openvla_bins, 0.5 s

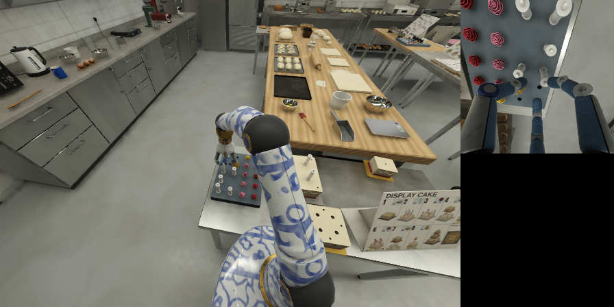R -22 39 826, 0 66 75, -86 -39 34, 39, tips 0 -27 146, 24 14 147, -24 14 146. Base. Camera 801, 0 -65 -76

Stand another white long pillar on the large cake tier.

116 128 131 129 129 129 70 128 128 128 128 128 128 128 128 128 128 128 128
